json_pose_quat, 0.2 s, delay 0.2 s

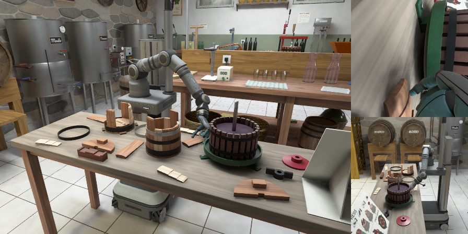R 319 493 13, 56 -35 -75, 52 85 0, 48, tips 12 -2 104, 13 81 106, 5 36 62. Base. Camera 1281 778 514, -86 -37 -36, -39 92 0
{"arm": {"position": [0.319, 0.493, 0.013], "rotation": [0.338, 0.254, 0.901, -0.096], "gripper": 0.048, "thumb": [0.012, -0.002, 0.104], "index": [0.013, 0.081, 0.106], "middle": [0.005, 0.036, 0.062]}, "base": [0.000, 0.000, 0.000]}

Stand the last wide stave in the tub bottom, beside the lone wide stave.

{"arm": {"position": [0.319, 0.492, 0.013], "rotation": [0.339, 0.251, 0.902, -0.095], "gripper": 0.035, "thumb": [0.012, 0.008, 0.104], "index": [0.013, 0.073, 0.106]}}
